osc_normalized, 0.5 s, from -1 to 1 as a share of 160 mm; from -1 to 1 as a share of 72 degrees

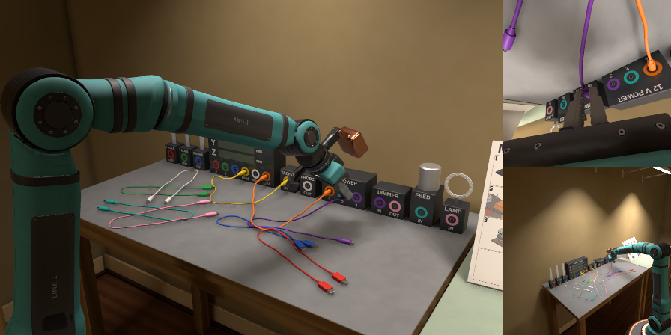R 813 20 85, 64 -8 -77, 12 99 -1, 10. Camera 23 -783 561, 50 80 -34, 84 -54 -3

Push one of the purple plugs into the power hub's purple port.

[0.196, 0.138, -0.157, 0.013, -0.060, 0.279, 1.00]
